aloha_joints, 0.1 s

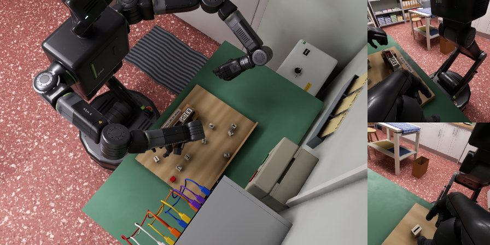R joints 99 7 -116 68 -61 110 54, 443 -125 890, 6 -39 -92, -99 -17 1, 19, tips 15 23 124, 16 71 125, 6 43 74, -10 40 66, -21 39 60. L joints 104 44 -119 62 143 -106 -83, 422 329 942, -50 16 -85, 31 95 0, 20, tips 15 -23 124, 15 -71 126, 6 -44 74, -10 -40 66, -22 -39 59. Torso joints 264. Base. Camera 724 -405 2246, -19 31 -93, 80 60 3
[1.815, 0.775, -2.078, 1.082, 2.497, -1.845, -1.456, 0.21, 0.015, -0.023, 0.124, 0.015, -0.071, 0.126, 0.006, -0.044, 0.074, -0.010, -0.040, 0.066, -0.022, -0.039, 0.059, 1.736, 0.122, -2.023, 1.179, -1.057, 1.922, 0.945, 0.19, 0.015, 0.023, 0.124, 0.016, 0.071, 0.125, 0.006, 0.043, 0.074, -0.010, 0.040, 0.066, -0.021, 0.039, 0.060, 0.264, 0.000, 0.000, 0.000]

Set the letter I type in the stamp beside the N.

[1.815, 0.775, -2.078, 1.081, 2.497, -1.846, -1.457, 0.21, 0.016, -0.022, 0.124, 0.015, -0.071, 0.125, 0.006, -0.044, 0.075, -0.010, -0.040, 0.066, -0.021, -0.039, 0.059, 1.707, 0.160, -2.015, 1.123, -1.003, 1.894, 1.040, 0.19, 0.015, 0.024, 0.124, 0.015, 0.071, 0.125, 0.006, 0.043, 0.074, -0.010, 0.040, 0.066, -0.021, 0.039, 0.060, 0.264, 0.000, 0.000, 0.000]
